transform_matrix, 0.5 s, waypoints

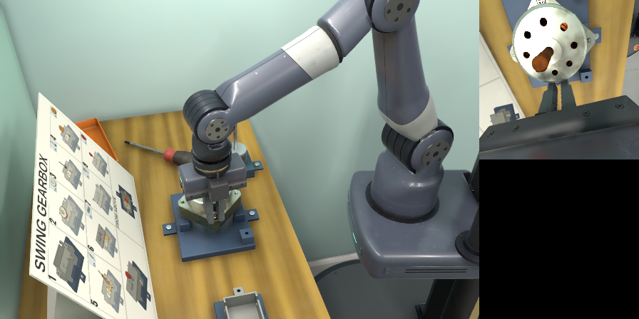R 475 184 84, 0 -1 -100, -94 -33 0, 10. Base. Camera 417 885 791, 1 -77 -63, -100 0 -1
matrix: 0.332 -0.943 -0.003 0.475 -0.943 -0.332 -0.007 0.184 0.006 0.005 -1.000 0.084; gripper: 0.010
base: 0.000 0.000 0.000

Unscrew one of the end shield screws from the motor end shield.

matrix: 0.232 -0.973 -0.004 0.476 -0.973 -0.232 -0.008 0.184 0.007 0.006 -1.000 0.083; gripper: 0.025
